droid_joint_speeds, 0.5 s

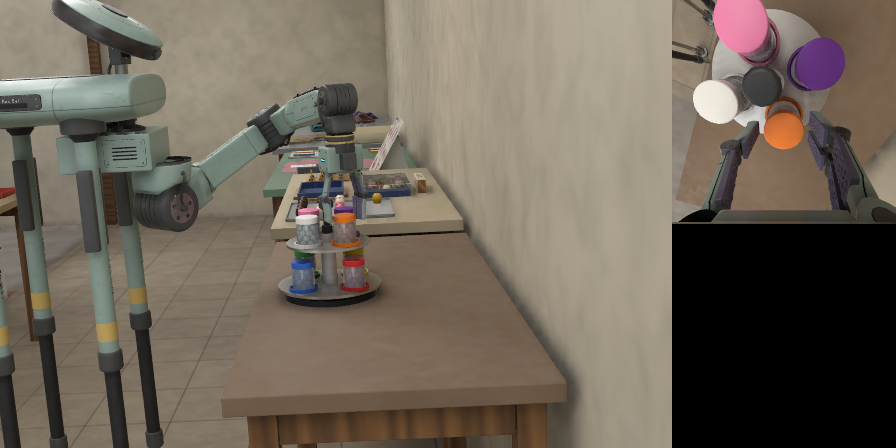R joints -52 112 69 111 -118 -100 -1, 628 -69 194, 0 0 -100, 91 42 0, 62. Torso joints 619. Base. Camera 639 -1888 539, -2 98 -20, 100 1 -5

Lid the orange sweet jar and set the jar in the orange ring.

[0.13, 0.21, -0.17, -0.27, -0.22, -0.19, -0.02, 0.48, 0.001, 0.000, 0.000, 0.000]
